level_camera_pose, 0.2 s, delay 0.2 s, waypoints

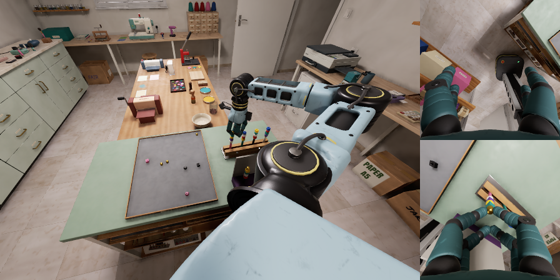R 119 463 493, 3 100 -2, 57 0 82, 7, tips 18 -11 130, 19 12 131, -19 6 128, -19 -6 128. L -471 263 -136, 0 100 0, 58 0 81, 112, tips 19 66 131, 19 -66 131, -19 -66 131, -19 66 131. Base. Head -54 46. Camera 622, 0 72 69, 100 0 0
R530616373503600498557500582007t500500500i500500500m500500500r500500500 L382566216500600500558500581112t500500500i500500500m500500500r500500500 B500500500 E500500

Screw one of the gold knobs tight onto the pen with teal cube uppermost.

R526616371500600497600500492000t500508496i500485494m500492496r500508496
